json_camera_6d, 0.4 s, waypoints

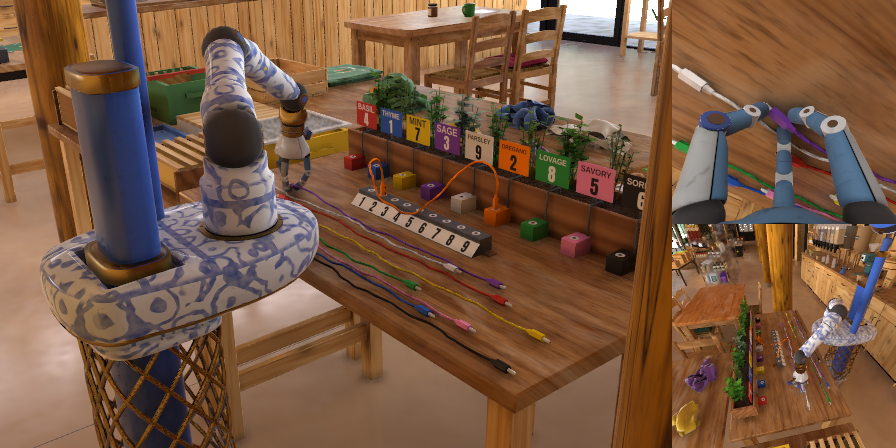R -121 -106 2035, -5 87 48, 59 42 -69, 21, tips 0 -28 147, 11 7 147, -12 7 147. Base. Camera 1505, -4 -92 -38
{"arm": {"position": [-0.121, -0.106, 2.035], "rotation": [0.809, -0.250, 0.533, 0.586, 0.418, -0.694], "gripper": 0.021, "thumb": [0.000, -0.028, 0.147], "index": [0.011, 0.007, 0.147], "middle": [-0.012, 0.007, 0.147]}, "base": [0.000, 0.000, 0.000]}

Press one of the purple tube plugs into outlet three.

{"arm": {"position": [-0.119, -0.107, 2.032], "rotation": [0.808, -0.249, 0.534, 0.547, 0.655, -0.522], "gripper": 0.022, "thumb": [0.000, -0.033, 0.146], "index": [0.013, 0.006, 0.147], "middle": [-0.009, 0.006, 0.146]}, "base": [0.000, 0.000, 0.000]}
